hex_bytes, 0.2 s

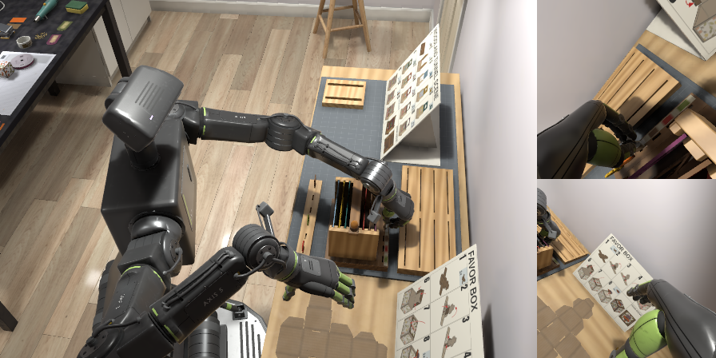R 29 949 553, 0 100 0, 100 0 7, 96, tips 15 -12 123, 21 106 124, 4 106 125, -13 107 122, -28 104 102. L 260 1255 954, -19 95 26, -95 -24 21, 0, tips 14 -39 124, 24 -54 126, 6 -54 125, -10 -41 61, -21 -40 55. Base. Camera 1332, -5 74 67, 100 7 0

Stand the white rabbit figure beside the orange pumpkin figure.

8008008008008008000008008008008008008008008008008008008008008008008008047F881480E7FDFFF800800800800800800800800800800800800800800800800800800
